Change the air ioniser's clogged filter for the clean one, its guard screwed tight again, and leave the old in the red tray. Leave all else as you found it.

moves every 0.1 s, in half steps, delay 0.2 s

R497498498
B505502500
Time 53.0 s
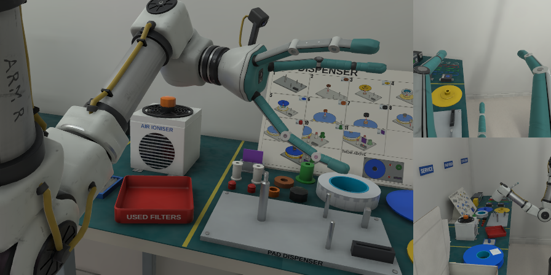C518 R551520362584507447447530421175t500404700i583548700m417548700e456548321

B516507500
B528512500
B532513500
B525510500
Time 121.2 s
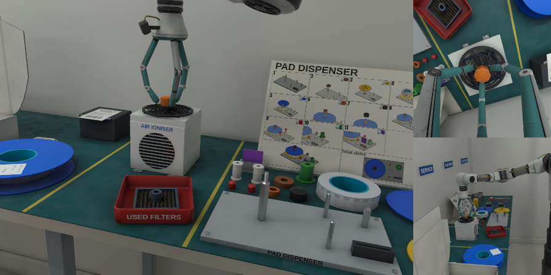C518 R479547465500600500451500587044t500471699i525514700m475514699e521481383

R497498498501350498500
R498496499501348498500e506480502
R497496498498348499500t500503500i497498500m502499500
R497496498498348499500t500505500i495497500m504498500
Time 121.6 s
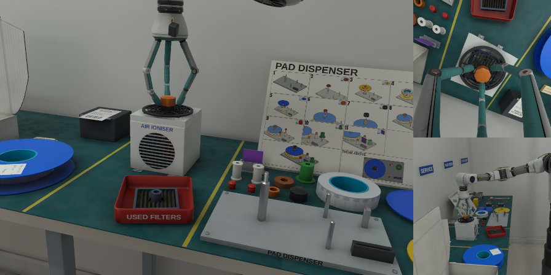C518 R479547466500600501403500523044t500471699i525514700m475514699e522479383

R497498498498356499500t500505500i495497500
R498498499500396500500t500505500i495497500m504498500e504486501
R498498499500440500500t500505500i495497500m504498500
Rt500501500i498499499m501500500
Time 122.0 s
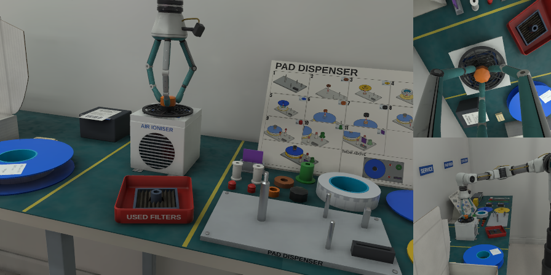C518 R479547466500600500420500440034t500476700i520511700m478512699e522475384

Rt500506498i491494497m509497498
Rt500513495i484490493m517492494
Rt500517494i478487491m523489492
R497496498500508500500t500520493i474484489m527487490
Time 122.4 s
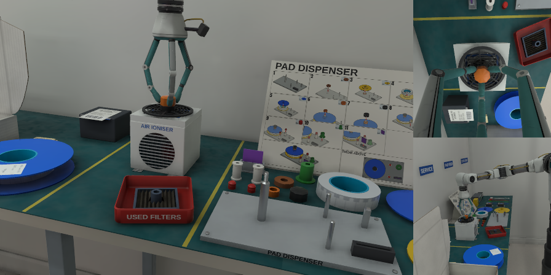C518 R479547466500600500427500432032t500478699i518511700m479511699e523474384

R497496498500546500500t500531488i460476480m541479481
R497496498501590498500t500536485i455473474m546476476
R497496498501626498500i454473474
R497496498503642500500m546477476e497516498
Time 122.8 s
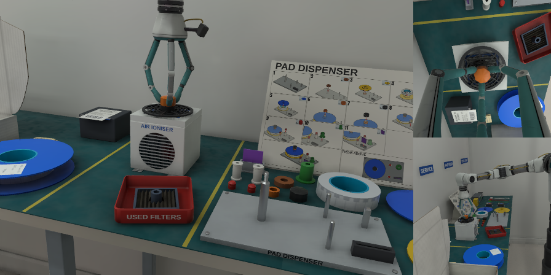C518 R479548466500600500415500447029t500480698i518510699m481510699e522475384

R497496498502648501500
R497496498502650501500
R497496498500652500500t500531488i457475478m542479479
R497496498500652500500t500523492i466480485m533484486e494514501
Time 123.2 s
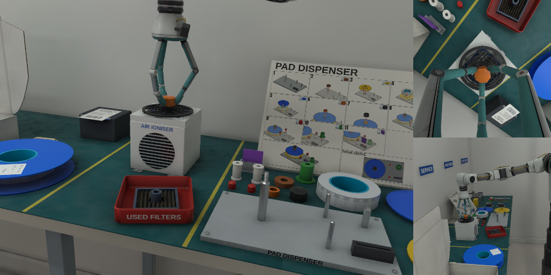C518 R479548466500600501403500523029t500480698i519510699m481511699e522478384

R497496498500652500500i465480484
R498496499500652500500t500524492
R498496499500652500500
R497496500500652500500
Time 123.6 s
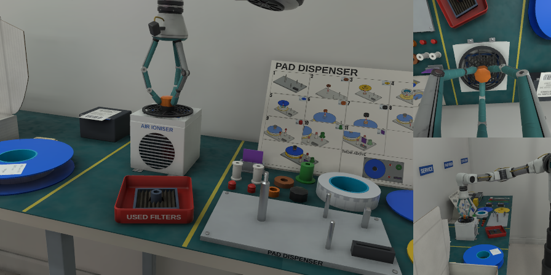C518 R479548465500600500443500582029t500480698i519510699m481511699e521480383

R498496499500652500500
R498496499500652500500t500526490i461480481m534482484e490520500
R498496499500652500500t500525491i463481483m533483485
R498496499500652500500t500528490i459479480m537481483
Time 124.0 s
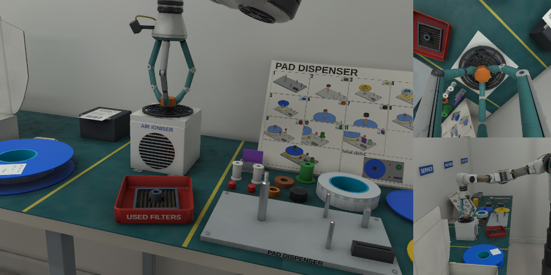C518 R479548465500600500532500595029t500479698i519510699m482511699e519485383

R498496499500652500500t500532488i455477477m541479480
R500496500500652500500t500530489i457478478m539480481
R500496500500652500500t500531488i455477477m541479480e483526500
R501496498500652500500t500528490i459479480m537482483
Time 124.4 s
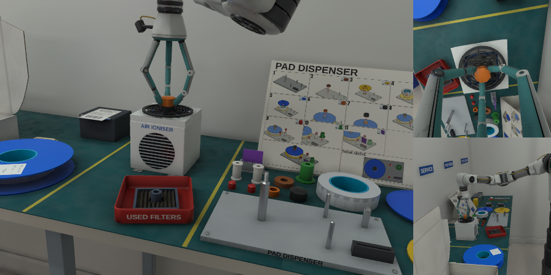C518 R478548465500600500591500540029t500479698i519510699m482510699e517490383

R501496498500652500500t500531488i455477477m541480480
R501496498500644500500t500525491i464481483m534483485
R500496497500606500500t500509497i487493496m512494496
Rt500499500i501500500m499500500
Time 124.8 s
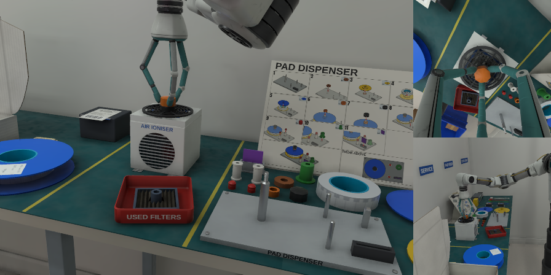C518 R478548466500600501595501470029t500479698i519510699m481510699e515493382

Rt500499500i501501500m499501500
R500496497501498498500t500499500i501501500m499501500
R500498497500454497500t500499500i501502500m499501500e510482503
R500498497498408499500t500497500i504503500m497503500
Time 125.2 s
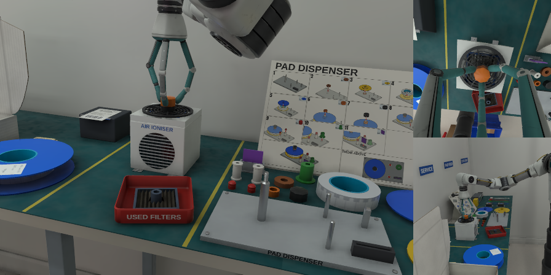C518 R479548466500600501579501439035t500476699i521510700m479511699e513497382

R498496499498374499500t500495500i504503500m497503500
R497498498500358500500
R496498499500354500500t500499501e520466503
R497498498500352500500
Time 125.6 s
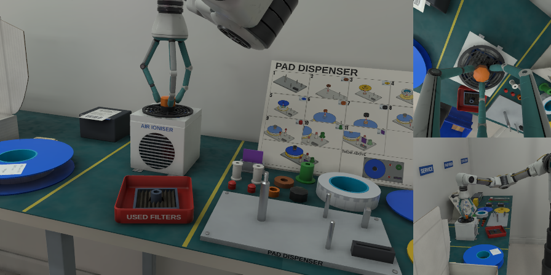C518 R479547466500600500600500491044t500471699i525514700m476514699e515492383

R497496498500350500500i500501500m499500501
R497498498500350500500
R498498499500350500500m499500500
R498498499498350499500e510472503
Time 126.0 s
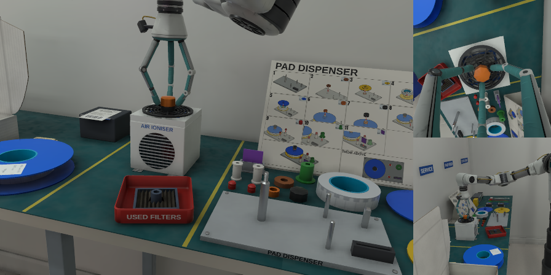C518 R479548465500600501581499559044t500472700i525514700m475514700e518489383

R498498499498350499500
R497496498498350499500
R497498498500350500500
R497496498500350500500e509476502
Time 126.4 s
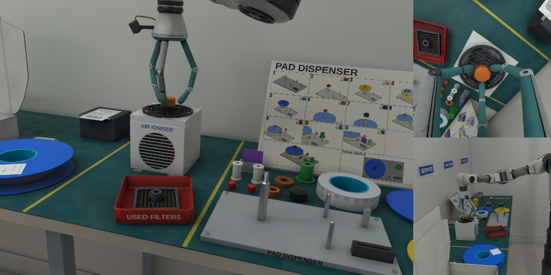C518 R479548466500600500512500599045t500472700i525515700m475514699e520484383

R497498498500350500500
R498496499500350500500
R498496499500350500500
R498498499501352498500e508476503
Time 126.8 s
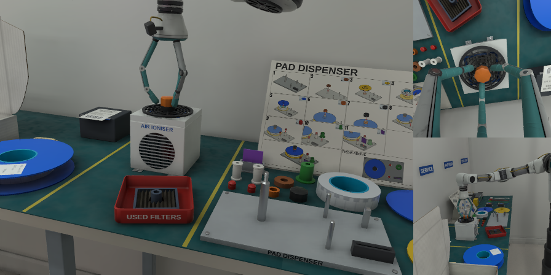C518 R479548466500600500428500569045t500472700i525515700m475514699e521480383

R498498499501352498500
R497498498501350498500t500503500i497498500m502499500
R497498498498350499500t500506500i495497500m504498500
R497496498498358499500m504498500
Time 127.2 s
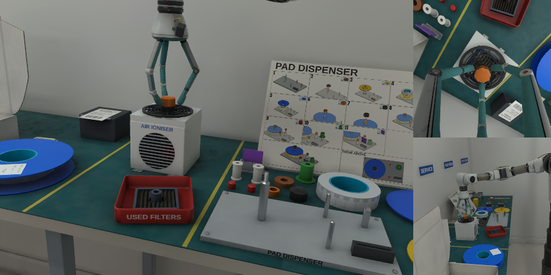C518 R479548465500600501400500495044t500472700i524514700m475514699e522477384

R497496498500394500500t500506500i495497500m504498500
R497498498500438500500t500506500i495497500m504498500
R498498499500472500500t500501500i500499500m504498500
R496498499500488500500t500508497i490494496m510495497
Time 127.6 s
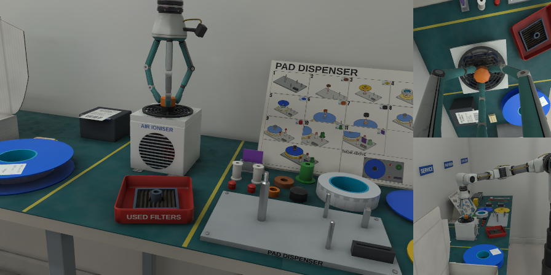C518 R479548465500600500421500439034t500478700i520512700m479512700e522475384

R496498499501494498500t500523491i473484488m528484488
R496498499501502498500t500529489i466480484m534481484
R496496499500540500500t500529488i465480483m536480483
R496496499500586500500t500532487i461478480m540476480e497504500
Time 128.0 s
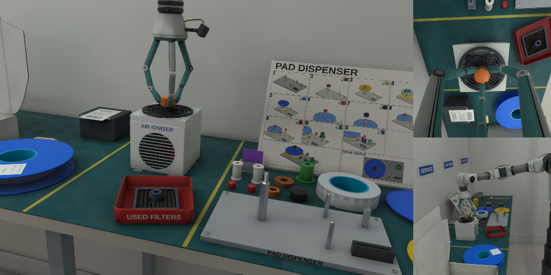C518 R479548466500600500426500433029t500480699i518510699m480512699e523475384

R497496498500620500500t500534486i457478478m541474478
R497496498500638500500t500536484i452477474m544470475
R497496498502642501500
R496496499502644501500t500536485i452478475m543470475
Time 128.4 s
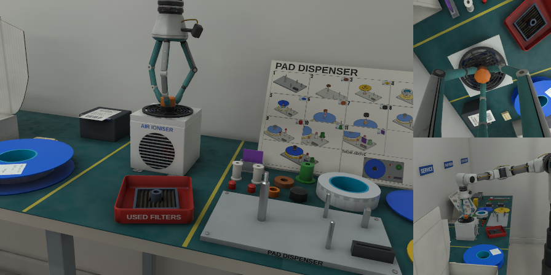C518 R479548465500600500404500471028t500481698i519509699m482513699e522476384

R496496499501646498500m543469475e496512499
R497496500500646500500
R497496500500646500500
R499496502500646500500
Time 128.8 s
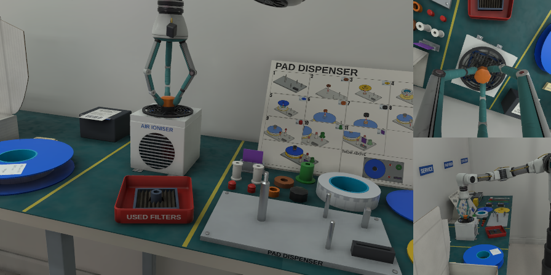C518 R479548465500600500417500556028t500481698i518509699m481513699e522479384

R499496502500646500500t500535485i452479475
R499496502501646498500
R502496501501646498500e492520497
R502496501501646498500
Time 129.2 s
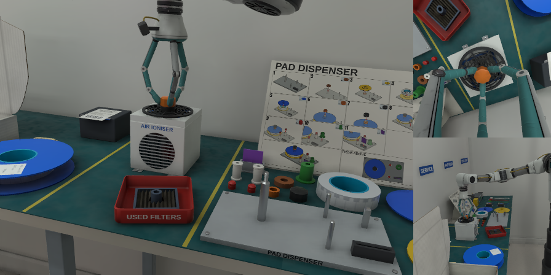C518 R478548465500600500472500596028t500481698i518510699m481512699e521482383

R503496500500646500500
R503496500500646500500
R503496500500646500500i452480475m543469475e491520498
R504496498500646500500
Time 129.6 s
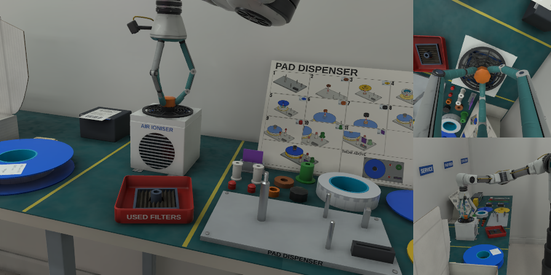C518 R478548466500600500558500582028t500481698i518510699m481512699e519487383

R504496498500646500500
R504496495500646500500
R504496495500636500500
R502496494500622500500
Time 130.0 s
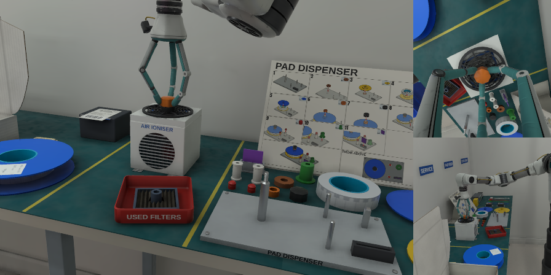C518 R478548466500600501599500516028t500481698i517511699m480511699e517490383

R502496494500602500500e488518499
R502496494500582500500i450482474m543467474
R501496496498554499500
Ri447485474m540464474
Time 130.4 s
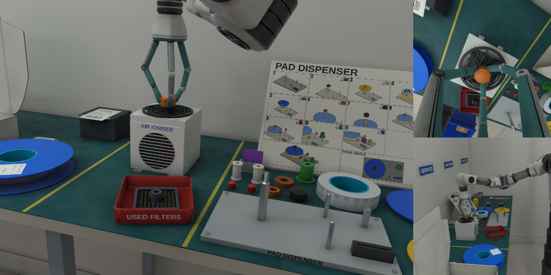C518 R478548466500600501591501458028t500481698i520507699m483514698e515494382

Ri447487474
Ri446489474m538461474
hold
Rt500535486i445490474m537460474
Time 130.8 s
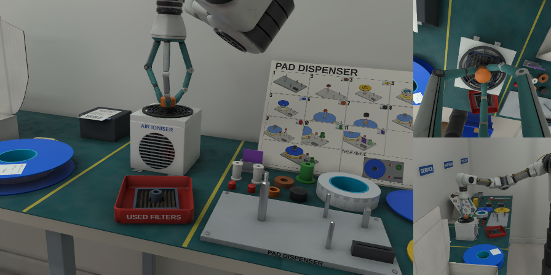C518 R478548466500600500585500447028t500481698i521506699m485515698e514495382

Rt500526490i457486482m533473482
R502494497t500509497i485497496m510489496
R502494497500502500500t500499500i500501500m499500500
Rt500499500i500501500m498501500
Rt500499500i501502500m498501500
Rt500499500i501502500m498501500
R500492497501500498500t500496500i504505500m495502500
R498470496t500488500i508509500m489503501
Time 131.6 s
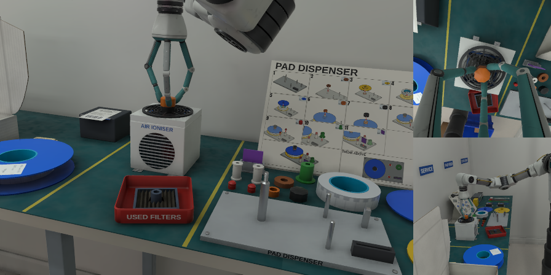C518 R479548466500600500585500447035t500477699i524506699m483517699e514495382

R496444495506498499500t500481500i511511500m484504501
R495422486517492498500t500484501i511510500m485504501
R497414478527484498500
R496418465534478495500
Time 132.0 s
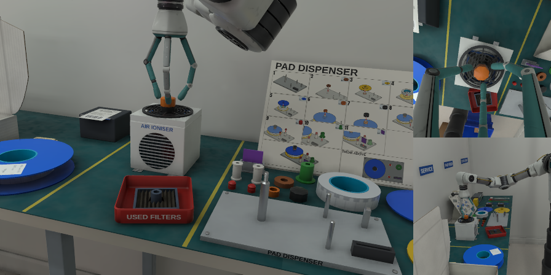C518 R479544465500600501585500447057t500464699i531515699m472519699e514494383

R495426456538476493500i501502500e567502447
R492436447539476491500m499500500e567504440
R491442438539478491500
R491446431534478491500
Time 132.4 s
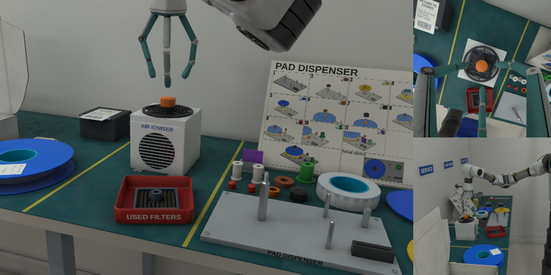C518 R479532462502598518590506456074t500456700i538521699m463522700e523494377

R491452431529482491500
R493466450519488494500
R494480471
hold
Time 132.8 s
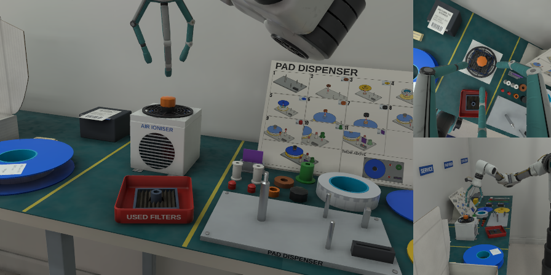C518 R478523454503593538595509469075t500456700i538522699m462522700e532495367

hold
hold
hold
hold
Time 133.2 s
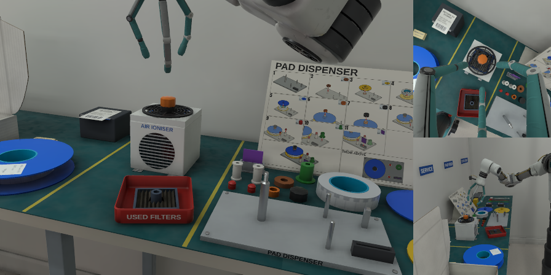C518 R478520451503591542595510472075t500456700i538522699m462522700e534495364

hold
hold
hold
hold
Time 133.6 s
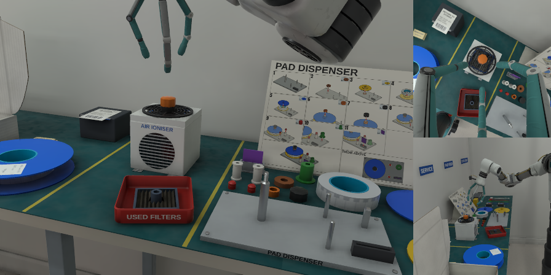C518 R478520451503591542595510472075t500456700i538522699m462522700e534495364

hold
hold
hold
hold
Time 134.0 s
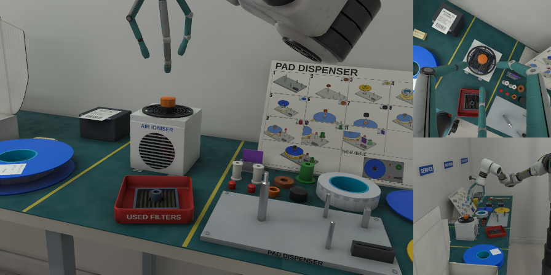C518 R478520451503591542595510472075t500456700i538522699m462522700e534495364

done
